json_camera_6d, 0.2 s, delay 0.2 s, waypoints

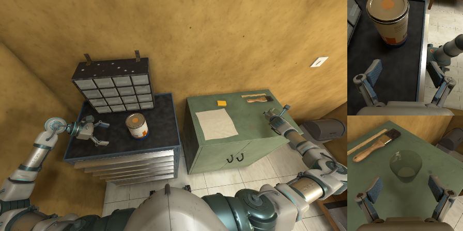R 694 4 923, 48 -20 85, 80 49 -34, 96. L -348 101 703, 68 27 68, 24 79 -56, 96. Base. Head -8 54. Camera 992, 0 -59 -81
{"right": {"position": [0.694, 0.004, 0.923], "rotation": [0.349, -0.850, -0.394, 0.803, 0.488, -0.342], "gripper": 0.096}, "left": {"position": [-0.348, 0.101, 0.703], "rotation": [0.687, -0.551, -0.474, 0.244, 0.789, -0.563], "gripper": 0.096}, "base": [0.000, 0.000, 0.000], "head": [-0.137, 0.942]}

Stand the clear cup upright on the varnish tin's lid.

{"right": {"position": [0.708, -0.002, 0.942], "rotation": [0.345, -0.854, -0.389, 0.804, 0.483, -0.347], "gripper": 0.096}, "left": {"position": [-0.347, 0.100, 0.704], "rotation": [0.689, -0.548, -0.474, 0.242, 0.790, -0.563], "gripper": 0.096}, "base": [0.000, 0.000, 0.000], "head": [-0.135, 0.942]}
